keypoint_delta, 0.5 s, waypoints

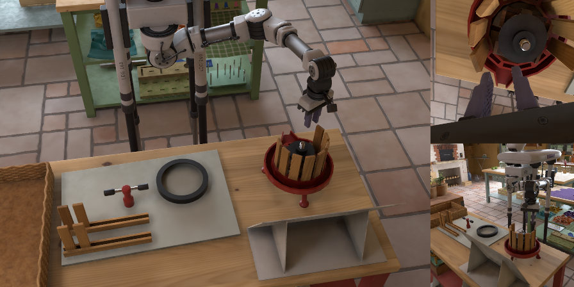R 324 1178 1166, 0 100 0, -80 0 -60, 26. Base. Camera 1439, 0 74 67, 100 0 0

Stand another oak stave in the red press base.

R330502438517499484481500519 B500500500
